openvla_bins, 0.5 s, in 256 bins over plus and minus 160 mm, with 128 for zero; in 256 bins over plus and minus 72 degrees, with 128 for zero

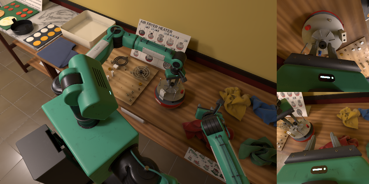R 350 82 913, 23 -29 93, 96 24 -16, 52. L 215 -52 1112, 0 58 82, -99 14 -10, 34. Base. Camera 1887, 1 -58 -81

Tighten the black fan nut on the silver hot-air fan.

128 128 128 128 128 128 120 128 128 128 129 66 42 78 128 128 128
